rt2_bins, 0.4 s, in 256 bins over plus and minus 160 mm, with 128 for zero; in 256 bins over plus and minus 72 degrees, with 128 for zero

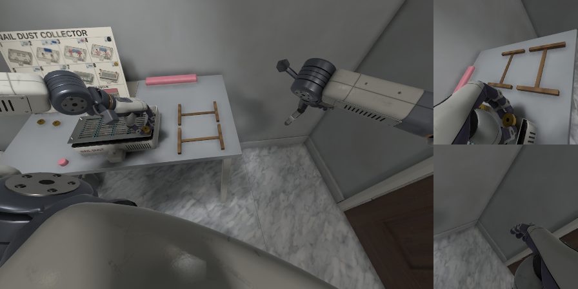R 621 -83 111, 8 2 -100, 82 -57 6, 96, tips 15 -29 113, 21 122 114, 4 122 115, -12 123 111, -29 119 90. L 365 392 99, 0 0 -100, -97 26 0, 17, tips 15 -31 124, 23 -63 125, 6 -63 124, -10 -43 56, -22 -42 51. Base. Head 23 54. Camera 117 28 520, 54 23 -81, 39 -92 0

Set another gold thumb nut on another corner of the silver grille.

0 128 128 128 128 128 128 0 128 128 128 128 128 128 128 128 128 128 128 128 128 128 128 128 128 126 128 128 128 205 127 140 131 129 120 130 128 123 129 128 128 128 128 128 128 128 128 128 128 128
